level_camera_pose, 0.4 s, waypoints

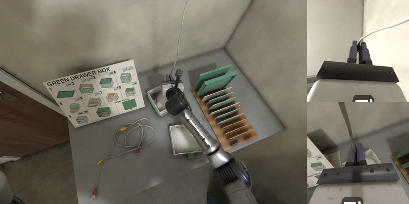R 78 586 389, -11 32 94, 99 0 11, 4. L 55 -376 357, 56 -67 49, -45 25 85, 10. Base. Head 17 66. Camera 802, 0 91 41, 100 0 0
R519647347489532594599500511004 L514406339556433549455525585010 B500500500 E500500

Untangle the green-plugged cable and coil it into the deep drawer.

R522655349489532594599500511006 L516410343556434550454526585000
